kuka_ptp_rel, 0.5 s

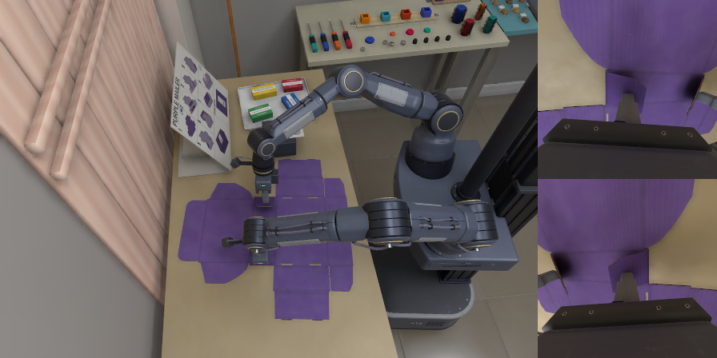R joints -9 68 24 50 -30 69 31, 620 35 844, 0 25 -97, 1 -97 -25, 0. L joints 5 52 2 60 -8 68 0, 619 213 844, 0 -25 -97, 1 -97 25, 0. Torso joints 440. Base. Camera 525 707 1928, 7 -57 -82, -100 -4 -5

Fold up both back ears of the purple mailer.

R: PTP_REL {A1 -0.29, A2 2.28, A3 -0.67, A4 -0.42, A5 -0.19, A6 -1.95, A7 0.14}
L: PTP_REL {A1 -0.04, A2 1.97, A3 -0.12, A4 0.72, A5 -0.10, A6 -2.65, A7 0.29}
L: GRIP(0.2)
